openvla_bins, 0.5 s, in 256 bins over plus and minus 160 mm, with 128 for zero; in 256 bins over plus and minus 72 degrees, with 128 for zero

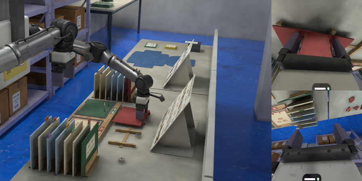R -256 -42 1436, -6 94 33, -20 31 -93, 94. L 32 123 2143, -6 94 33, -24 31 -92, 94. Base. Camera 862, 6 -94 -33

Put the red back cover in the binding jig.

128 128 128 128 128 128 255 128 128 128 128 128 128 209 128 128 128
